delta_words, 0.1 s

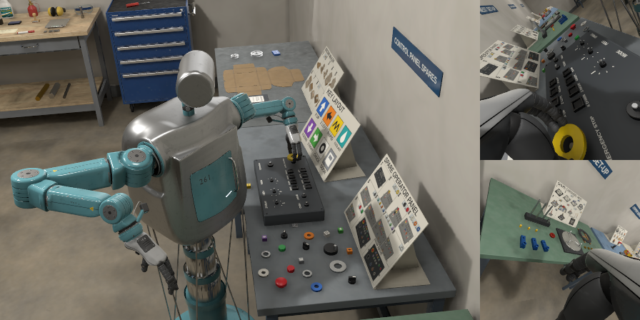R -277 985 1014, 0 100 0, 76 0 -65, 96, tips 15 -12 123, 21 106 124, 4 106 125. L 165 1211 1972, 0 100 0, -33 0 95, 50, tips 14 -13 125, 24 -77 126, 7 -78 125. Base. Camera 1304, -3 53 85, 100 6 0

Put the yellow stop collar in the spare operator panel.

R right 0t500500500i500500500m500500500 L right 0 tipaway 0 close 15t501494499i500503500m500502500 B500500500
